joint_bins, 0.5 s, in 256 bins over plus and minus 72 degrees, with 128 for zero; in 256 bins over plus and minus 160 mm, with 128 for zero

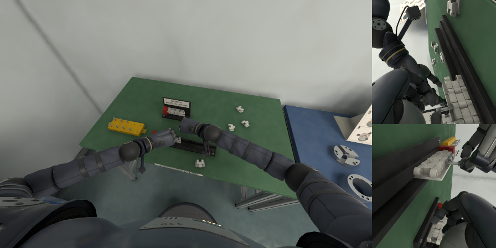R joints 40 23 -72 92 20 -31 -34, 558 50 47, 76 6 -65, -7 100 0, 24, tips 15 20 125, 15 74 126, 6 44 75, -10 40 66, -21 39 60. L joints 13 53 -53 120 1 -19 -20, 471 128 78, 83 -2 -56, -4 99 -11, 6, tips 18 -31 106, 19 -59 108, 7 -44 68, -10 -42 61, -21 -40 55. Torso joints 768. Base. Head 7 54. Camera 123 9 650, 59 7 -81, 12 -99 0

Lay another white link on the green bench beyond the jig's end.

128 128 128 128 128 128 128 65 128 128 128 128 128 128 128 128 128 128 128 128 128 128 128 135 135 127 141 136 118 129 39 128 126 128 128 128 127 128 128 131 128 129 130 128 129 130 128 128 128 128 128 128
